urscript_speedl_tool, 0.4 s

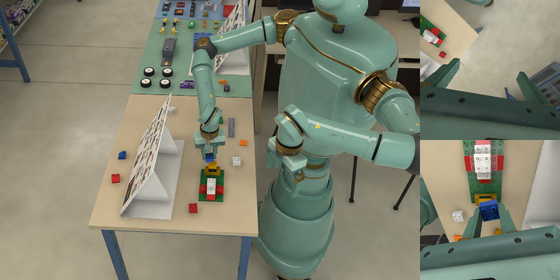R 2 1088 1020, 0 100 1, -99 0 -16, 31. L 204 838 701, 0 100 -1, 47 0 -88, 110. Base. Camera 1213, 0 70 71, 100 0 0

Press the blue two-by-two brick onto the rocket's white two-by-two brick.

speedl(in_tool([0.168, 0.004, 0.034, -0.01, 0.00, 0.43]), a=5) # right
rq_move(210) # right
speedl(in_tool([0.000, 0.000, 0.000, 0.00, 0.00, 0.00]), a=5) # left
rq_move(0) # left
set_base([0.000, 0.000, 0.000])
